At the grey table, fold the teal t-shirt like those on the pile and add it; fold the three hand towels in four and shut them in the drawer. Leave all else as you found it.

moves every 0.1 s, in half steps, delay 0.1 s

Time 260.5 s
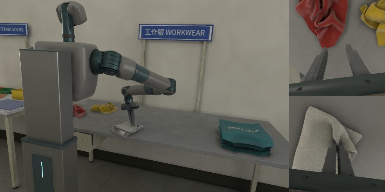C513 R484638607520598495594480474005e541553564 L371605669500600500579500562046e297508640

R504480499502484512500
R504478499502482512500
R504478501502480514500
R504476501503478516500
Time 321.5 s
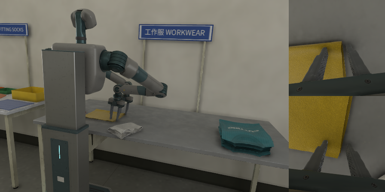C513 R442642640487599504594514468047e532569612 L457642681486599505594515469047e390536681

R498512499 L498512499
L498508499
R499504498
hold
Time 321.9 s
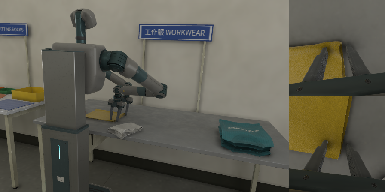C513 R442643640487599505594514468047e531570611 L457643681486599505594515469047e391537681

hold
R496504499501500502493 L494504500501500502493
R494504500501500504488 L492504500501500504488
R492502500502500506500 L490504501
R490502501502500506493 L490502501502502506493
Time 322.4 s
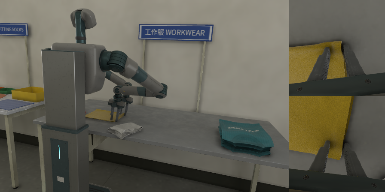C513 R442644640486599505594515468035e532570611 L457643681485599505594516469035e391537681

R486502502502500508500 L488504502502502506500
R488502502502500508495 L486502502504500507495
R488502502502500508500 L486502502504500507500
R488502502503500510494 L489502503503500510495
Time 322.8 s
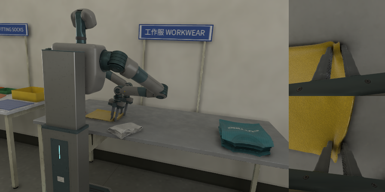C513 R441644640482598506593519468024e533570609 L456643681482598506593519469023e393537680

R486502502503500511500 L487502504503500511500
R490500501504500513495 L487502504504500513494
R488502502507500515500 L487502504507500515500
R490502501507500515500e521498473 L489502503507500515500
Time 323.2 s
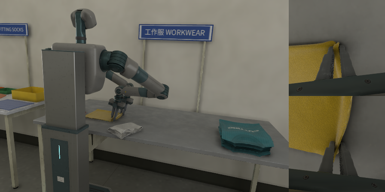C513 R440643641476597508592526469013e535571605 L454643682476597508592526469014e397537678

R492502500503500511500 L490502501505500511500
L490504501502500508500
R492504500501500504493 L490504501501500504493
R492504500501500502493 L490504501501500502493
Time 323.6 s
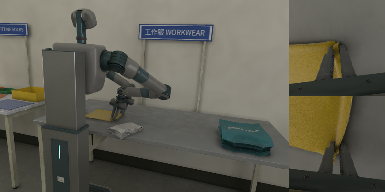C513 R439643641470595510590532469007e537570603 L454643682470595510590532470012e399537676

L492504502501500502494
L492504502501500502494
L492504502501500502495
hold
